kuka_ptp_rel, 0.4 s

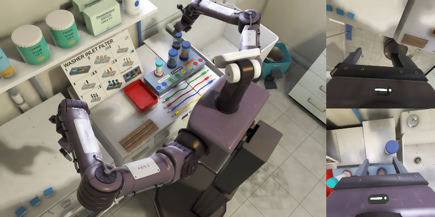R joints 99 67 -112 70 -56 2 107, 596 -531 198, 38 -8 -92, -21 -98 0, 70. L joints -23 127 21 109 -72 30 129, 437 367 326, 0 0 -100, 0 -100 0, 110. Torso joints 852. Base. Camera -34 510 1320, 28 -43 -86, -79 -61 5

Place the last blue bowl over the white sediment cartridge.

R: PTP_REL {A1 -6.16, A2 -2.35, A3 -4.51, A4 -13.31, A5 15.96, A6 12.43, A7 -12.27}
L: PTP_REL {A1 -0.03, A2 -0.01, A3 -0.04, A4 -0.07, A5 0.02, A6 0.00, A7 -0.07}
